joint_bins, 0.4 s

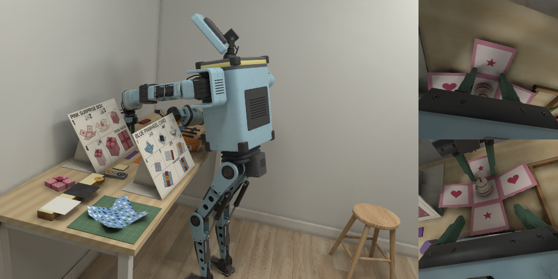R joints 52 1 -69 87 4 -71 -129, 481 112 34, 60 27 -75, 39 -92 -1, 110. L joints 90 10 -103 38 98 -72 -130, 598 161 17, -9 -5 -100, 40 -92 1, 49. Torso joints 485. Base. Camera -922 1574 727, 53 -79 -32, -81 -58 11

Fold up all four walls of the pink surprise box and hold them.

130 124 128 115 129 136 127 255 126 126 129 124 128 129 125 114 128 128 128 128
